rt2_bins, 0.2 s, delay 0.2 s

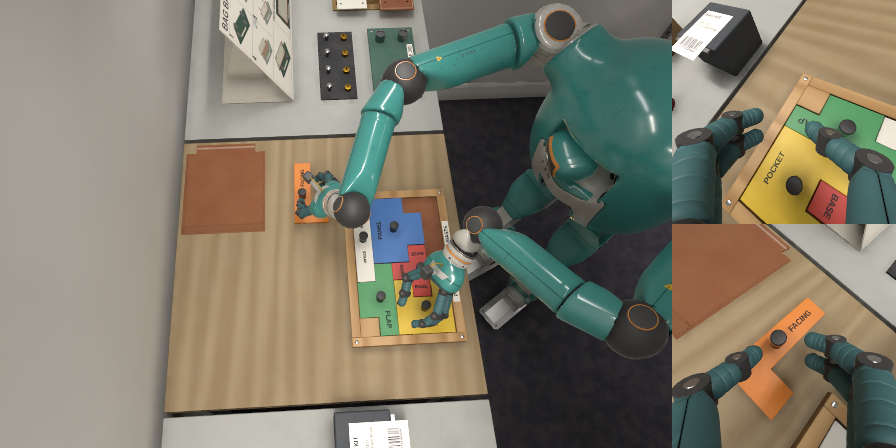R 620 -309 61, 2 -67 -74, -94 -26 21, 41, tips 0 -30 145, 12 28 146, -12 28 146. L 595 54 97, 69 16 -71, 0 -97 -22, 40, tips 0 29 146, 12 -28 147, -12 -28 147. Base. Camera 899 208 1158, -24 -35 -91, -84 54 2

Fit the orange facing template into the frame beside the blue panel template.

0 131 121 119 127 129 128 190 128 129 128 128 128 128 128 128 128 128 128 128 128 128 128 173 128 128 128 128 128 128 128 128 128 128 128 128
